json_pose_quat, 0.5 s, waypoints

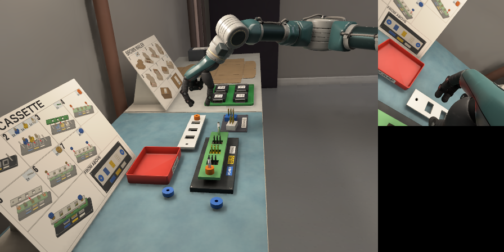R 653 -266 1010, 0 -1 -100, 100 -7 0, 33, tips 15 22 124, 24 71 125, 6 71 125, -10 40 66, -22 39 59. Base. Camera 542 588 1325, 16 -90 -42, -99 -13 -9
{"arm": {"position": [0.653, -0.266, 1.010], "rotation": [0.002, 0.731, 0.682, -0.004], "gripper": 0.033, "thumb": [0.015, 0.022, 0.124], "index": [0.024, 0.071, 0.125], "middle": [0.006, 0.071, 0.125], "ring": [-0.010, 0.040, 0.066], "little": [-0.022, 0.039, 0.059]}, "base": [0.000, 0.000, 0.000]}

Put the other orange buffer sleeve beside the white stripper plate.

{"arm": {"position": [0.614, -0.069, 1.002], "rotation": [0.001, 0.731, 0.683, -0.004], "thumb": [0.015, 0.023, 0.124], "little": [-0.021, 0.039, 0.059]}}
